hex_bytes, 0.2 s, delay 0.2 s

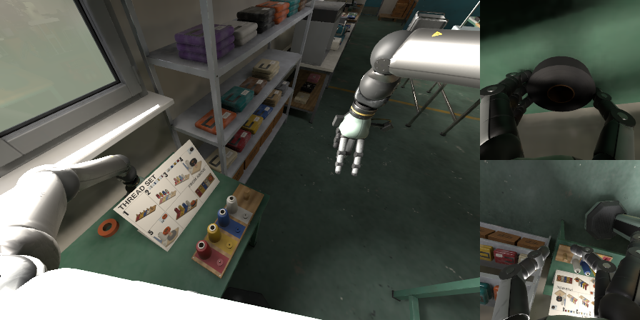R 335 426 424, 1 100 3, -16 3 -99, 34, tips 0 -27 145, 23 103 129, 0 25 147, -23 102 130. L -522 825 494, -16 97 17, -72 0 -69, 98, tips 0 60 145, 23 -51 146, 0 -56 147, -23 -50 147. Base. Camera 1648, 0 75 66, 100 0 0

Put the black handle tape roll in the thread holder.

800800800800800800BB780080080080080080080080080080080080084A8947597F57F4803563800800800800800800800800800800800800800800800
